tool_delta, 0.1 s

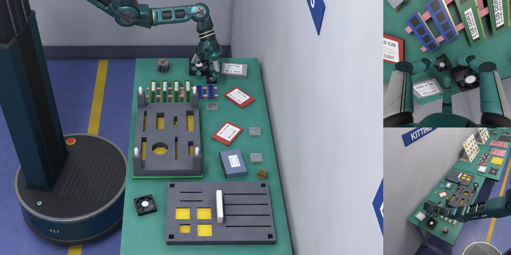R 78 1310 1596, 0 100 0, -53 0 85, 51, tips 0 -34 152, 29 17 153, -29 17 153. Base. Camera 1351, 1 71 70, 100 -1 0

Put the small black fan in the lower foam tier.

R501499516500500501501t500500500i501500500m499500500
